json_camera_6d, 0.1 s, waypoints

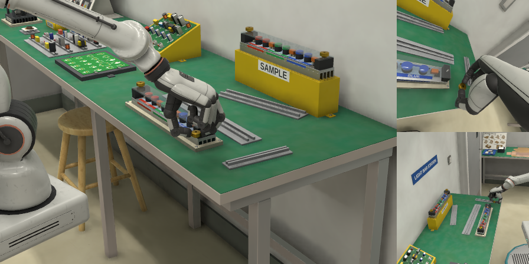R -4 14 1575, 6 92 39, 100 -8 2, 8, tips 25 45 154, 26 86 157, 9 63 90, -14 60 80, -31 60 73. Base. Camera 688, -3 -92 -39
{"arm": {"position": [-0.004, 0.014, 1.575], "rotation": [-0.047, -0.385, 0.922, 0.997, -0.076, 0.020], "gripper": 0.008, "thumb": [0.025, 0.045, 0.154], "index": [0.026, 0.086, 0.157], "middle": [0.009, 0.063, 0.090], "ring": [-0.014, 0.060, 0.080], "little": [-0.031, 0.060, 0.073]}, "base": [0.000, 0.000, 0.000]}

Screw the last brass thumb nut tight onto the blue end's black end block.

{"arm": {"position": [0.000, -0.001, 1.583], "rotation": [-0.318, -0.361, 0.877, 0.946, -0.180, 0.269], "gripper": 0.000, "thumb": [0.025, 0.048, 0.153], "index": [0.025, 0.083, 0.155], "middle": [0.009, 0.063, 0.090], "ring": [-0.014, 0.061, 0.080], "little": [-0.030, 0.059, 0.073]}, "base": [0.000, 0.000, 0.000]}
